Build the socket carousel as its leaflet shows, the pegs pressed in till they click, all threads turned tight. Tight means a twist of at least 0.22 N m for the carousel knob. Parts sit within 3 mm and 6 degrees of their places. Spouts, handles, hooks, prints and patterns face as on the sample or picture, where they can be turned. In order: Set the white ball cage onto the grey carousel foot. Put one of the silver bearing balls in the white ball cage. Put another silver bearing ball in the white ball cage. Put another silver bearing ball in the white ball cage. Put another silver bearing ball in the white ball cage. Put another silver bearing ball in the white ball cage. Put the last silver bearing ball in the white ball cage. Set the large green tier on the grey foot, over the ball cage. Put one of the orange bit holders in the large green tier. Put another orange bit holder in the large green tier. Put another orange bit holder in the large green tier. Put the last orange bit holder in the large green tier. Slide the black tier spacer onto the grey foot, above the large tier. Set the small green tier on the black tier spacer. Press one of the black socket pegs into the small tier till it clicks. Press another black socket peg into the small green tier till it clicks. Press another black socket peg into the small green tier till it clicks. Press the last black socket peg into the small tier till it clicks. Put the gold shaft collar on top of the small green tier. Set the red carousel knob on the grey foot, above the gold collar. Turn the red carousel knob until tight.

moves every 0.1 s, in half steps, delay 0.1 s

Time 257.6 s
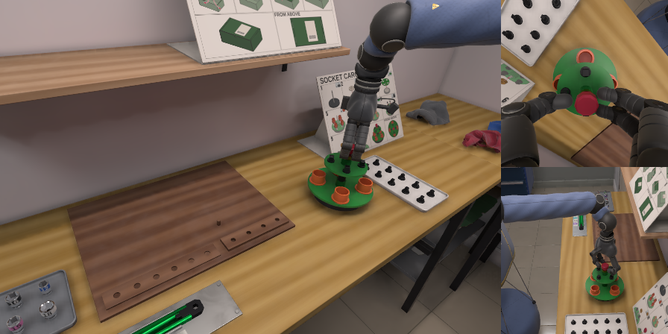C534 R574606433500600500486500401036t500470658i515529661m485528660e662497364

R499498496500402502500e500502502
R500498498500402502500e501506506
R498496498500402500500e497504507
R497496496500402500500e497502505
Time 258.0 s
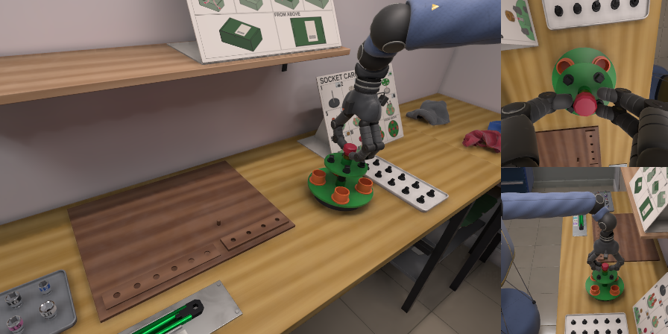C534 R574606433499600499556500417036t500470658i515529661m485528660e662497364

R497498494500400502500e499504504
R499498496500402502500e501504504
R500496498500402500500e499504504
R499496496500402500500e497504505
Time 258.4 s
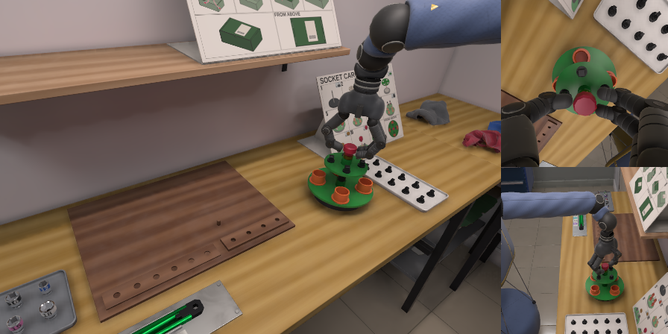C534 R574606433500600499597500475036t500470658i515529661m485528660e662497364

R499496496500402500500e499504504
R499496496500400502500e501504504
R499498496500400502500e499504504
R499498496500402500500e499504504
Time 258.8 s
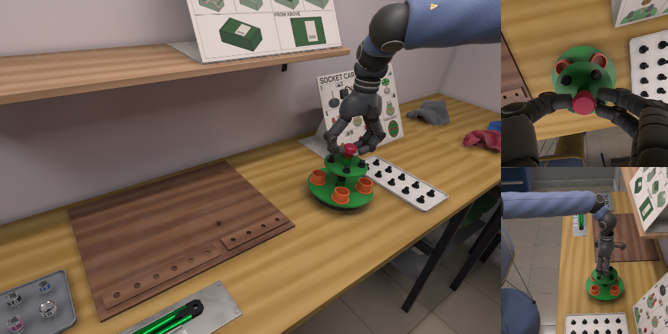C534 R574606433500600499589500546036t500470658i515529661m485528660e662497363

R499496496500402500500e499504506
R500496498500424500500
R500498498500460500500
hold
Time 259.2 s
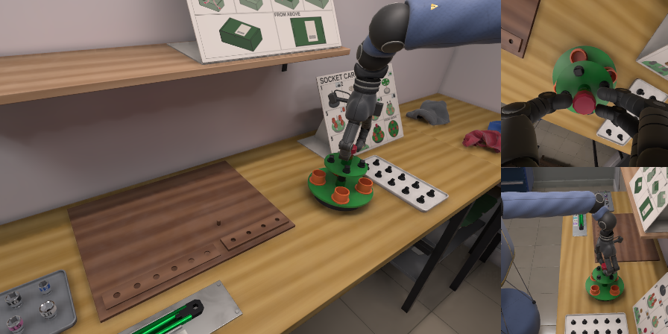C534 R574606433501600500547500588036t500470658i515529661m485528660e661496363

hold
hold
R500496498500502500500t500505500i500494499m500495500e509514517
R499496496500504500500e511520521
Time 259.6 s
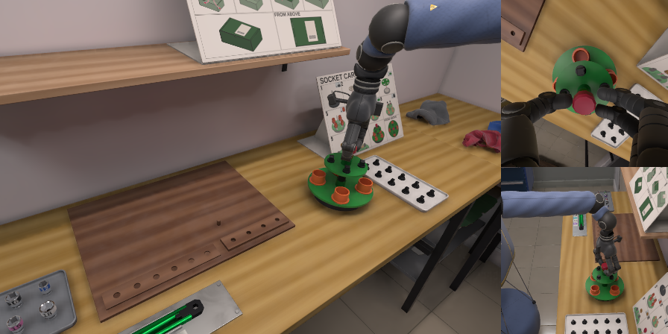C534 R574606433501600500545500589036t500470658i515528661m485528660e661497364

R500498498500506500500t500501500m500495500
R500498498500510500500t500498500i500495500m500495500
R500498498500516500500i500501500m500495500
R500498498500526500500i500501500m500495500
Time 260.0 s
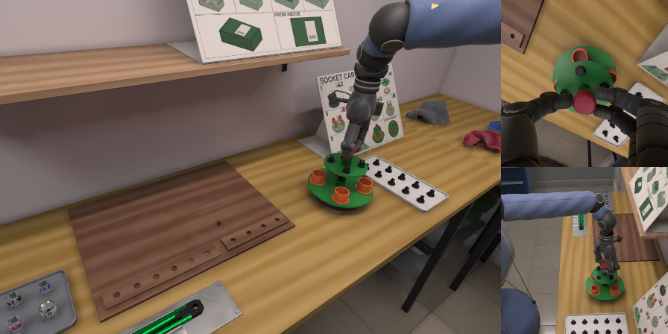C534 R574606433500600500550500586030t500471659i515523660m485522660e663499365

R498498498500556500500t500505498i500497499m500498499
R498496498500586498500t500511496i500492497m500494497
R498496498502600498500t500512495i500491496m500493496
R498496498502602498500t500512494i500491496m500491495e510526527
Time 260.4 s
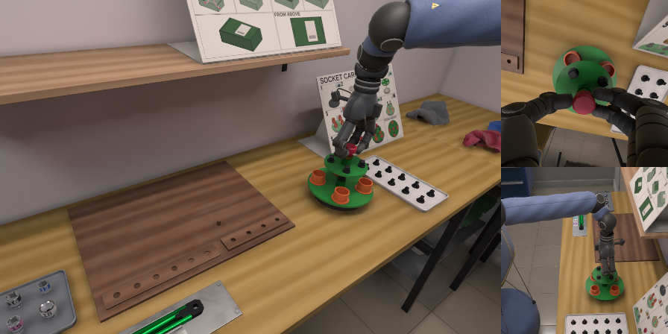C534 R574606433500600499584500554027t500472658i515521660m485521660e665503370

R498496500500602500500t500514493i500490495m500489494
R498496500500602500500t500515492i500488494m500487493
R498496500502602500500t500517492i500486494m500486493e507524521
R498496502500600498500
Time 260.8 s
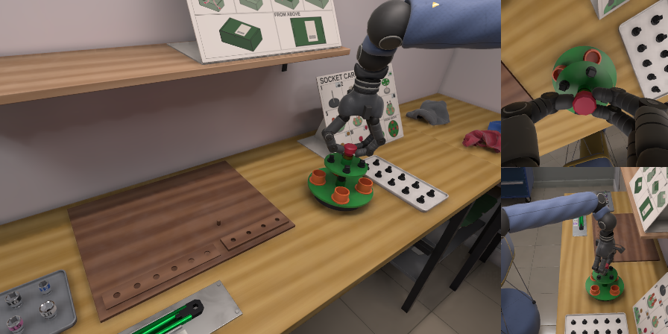C534 R574606433500600500598500482025t500474658i515521659m485521660e668508374

R500494502500602498500t500519491i500484493m500484492
R500496502500602500500m500483492e507524519
R500496502500602500500
R500496502500600500500
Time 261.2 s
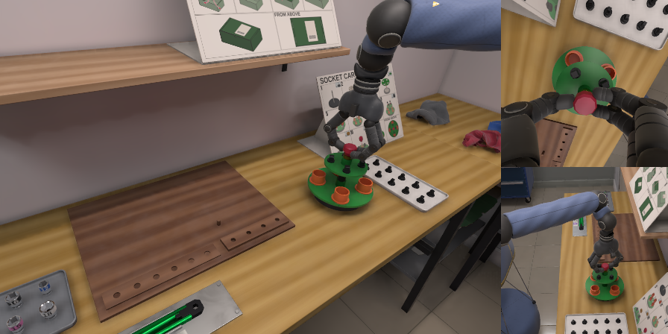C534 R574606433499600500560500420024t500475658i515521660m485521660e670513378

R500496502500598498500e505520518
R502496500500598498500
R500496500500598498500
R502496500502598500500e504518512
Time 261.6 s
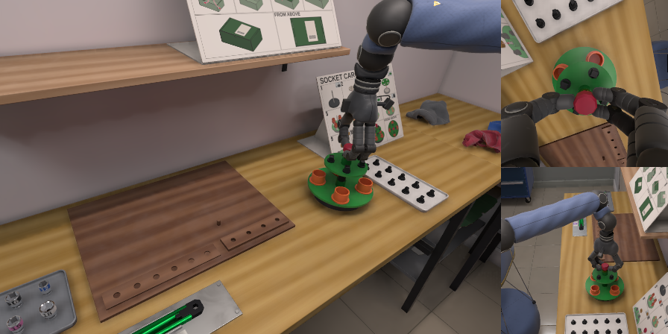C534 R574606433500600500492500400024t500475658i515521660m485521660e671517381

R502496500502598500500e503510506
R502496500500598500500e499506504
R502496500500598500500e499504504
R502496500500598500500e498502502
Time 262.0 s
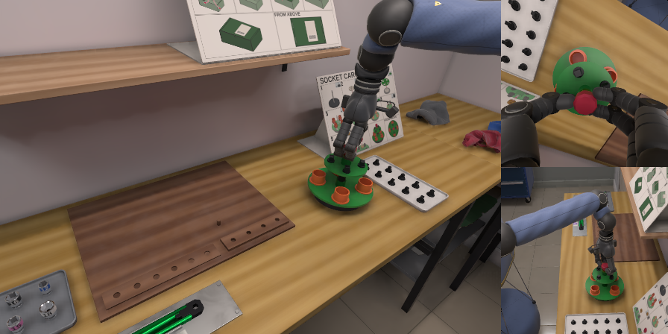C534 R574606433500600500429500430024t500475658i515521660m485521660e672518382

R500496498500598498500e496502503
R500496498500598498500e496502503
R500496498500598500500e498502502
R502498498500590500500e497496496
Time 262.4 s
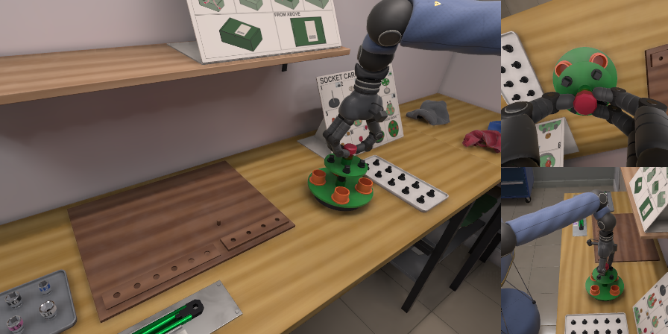C534 R574606433500600500400500494024t500475658i515521660m485521660e672518382

R502502498500568498500e492480487
R500506500500550498500e487468478
R502510500500540500500e489470477
R502512498500540500500e492488489
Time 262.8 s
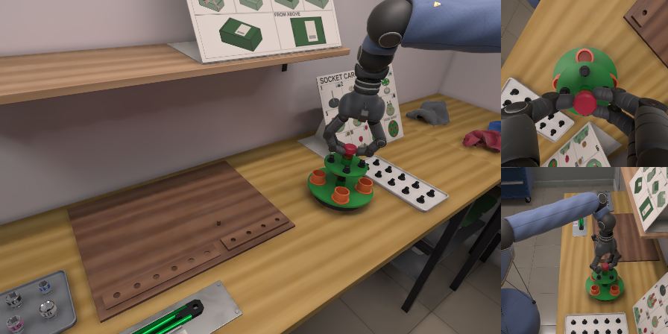C534 R574607433500600500409500540024t500475658i515521659m485521659e670511377

R502512500500540498500e497504505
R502512500500540498500e502514512
R502512498500540498500e504516514
R502510498500540500500e501510506
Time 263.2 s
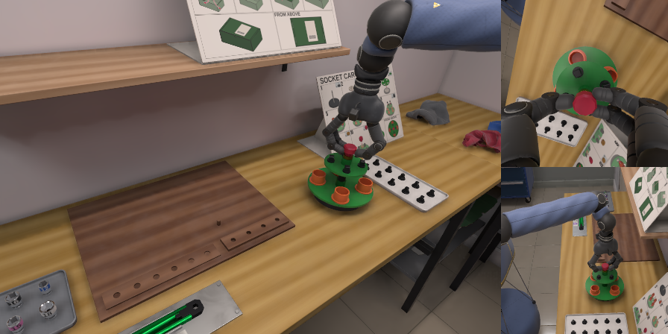C534 R574607433500600500424500565024t500475657i515521659m485521659e669512377

R502510498500540500500e495494495
R502510498500540498500e493494495
R502510498500540498500e497504507
R502510498500538500500e502514512
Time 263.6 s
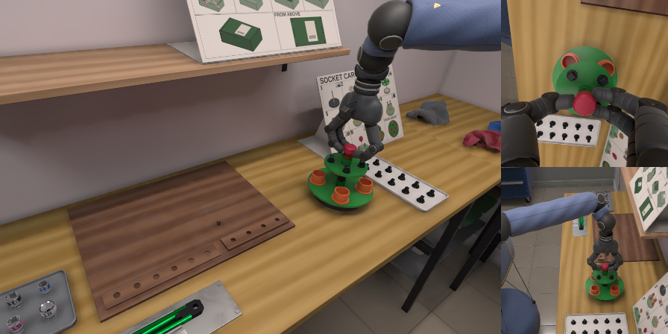C534 R574607433500600501446500584024t500474657i515521659m485520659e669510376

R502510498500540500500e504516514
R502510498500540500500e502516514
R500510498500540498500e502516514
R500510498498540498500e500516514
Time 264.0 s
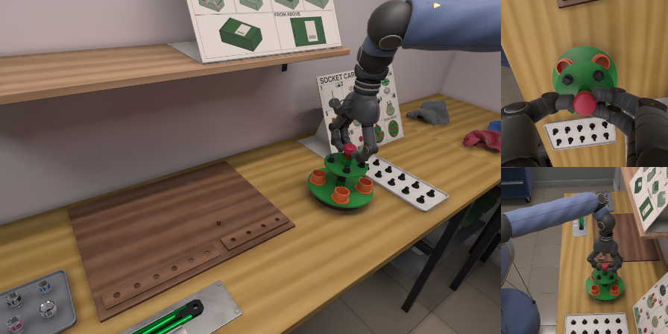C534 R574607433500600501473499596024t500474657i515521659m485521659e669512377

R500510498498540500500e502516514
R500510498500540500500
R500510498500534498500e509540531
R500510500500522498500e508548537
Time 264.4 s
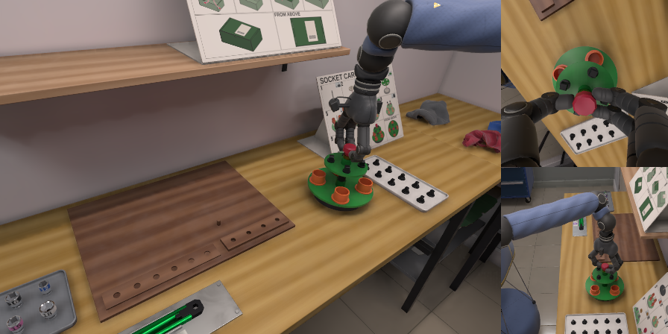C534 R574607433500600500501500600024t500474657i515521659m485521659e670515380

hold
hold
hold
R500508498t500510496i500492497m500492497
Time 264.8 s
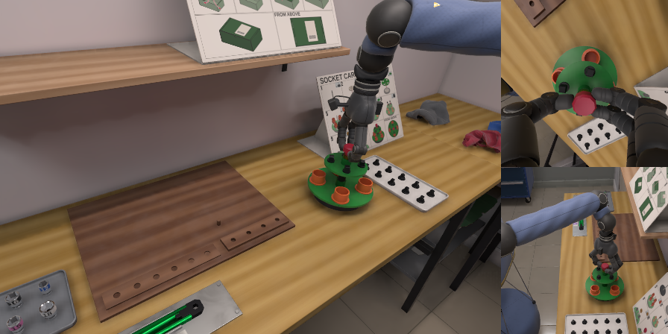C534 R574607433500600500507500600024t500474657i515520658m485520659e671518382

R500506498t500499500i500499500m500499500
R500504498t500499500i500501500m500501500
R500500498t500498500i500503500m500502500e497494496
R499490496t500497500i500504500m500504500e494484489
R501474496t500493501i500510501m500511501e493474481
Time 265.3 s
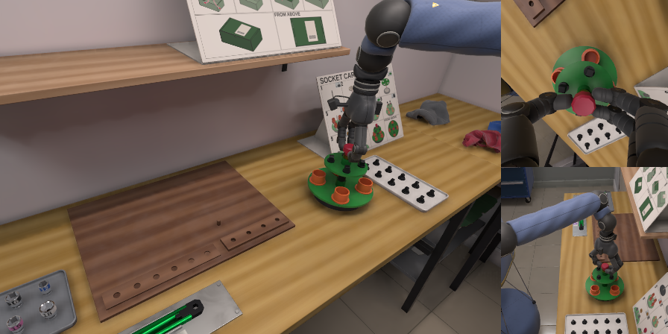C534 R574607433500600500508500600029t500470657i515522658m485522659e670516381

R502452490500494500500t500491502i500513501m500512500e490452461
R507436479500486500500t500496501i500509501m500508501e493444451
R515424461500472500500i500504501e507450450
R523422448500460500500t500502500e521458450
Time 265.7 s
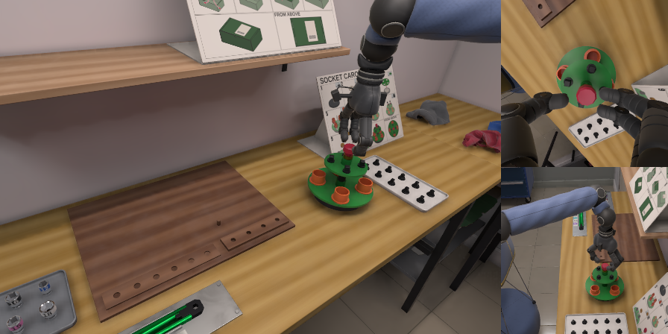C534 R575597430500600500501500600048t500463659i515533659m485533660e670505371

R529422437500456500500e529460449
R528426431498458500500e528460445
R525438438498468498500e517454437
R519452451500480498500e510458442
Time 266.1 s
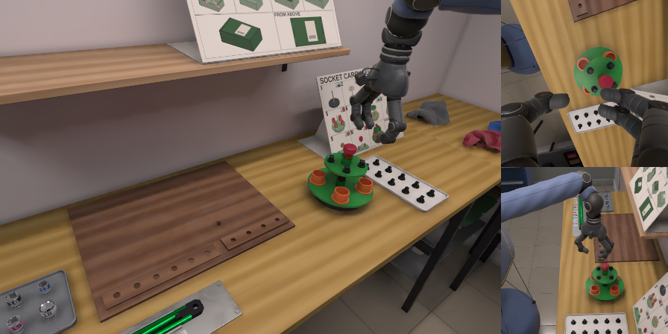C534 R581581417500600500471500596046t500465659i515534660m485533660e676496358

R510472470500492498500e503476467
hold
R500500500
hold
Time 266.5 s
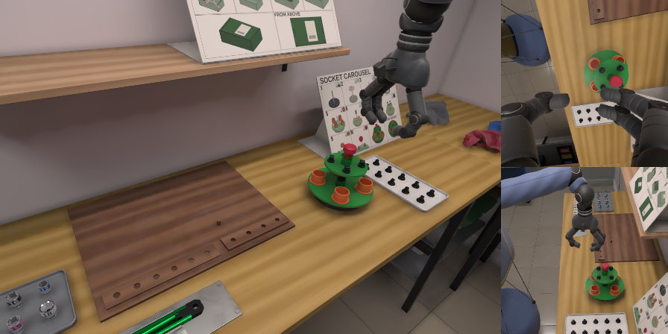C534 R583577413501600500465500594046t500465659i515533660m485533660e677492353

hold
hold
hold
hold
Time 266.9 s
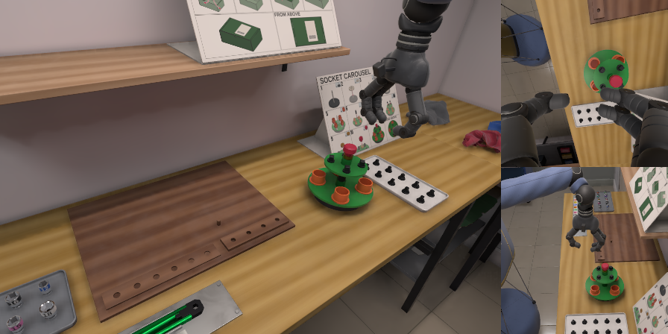C534 R584577413501600500465501594046t500465659i515533660m485533660e677492353

hold
hold
hold
hold
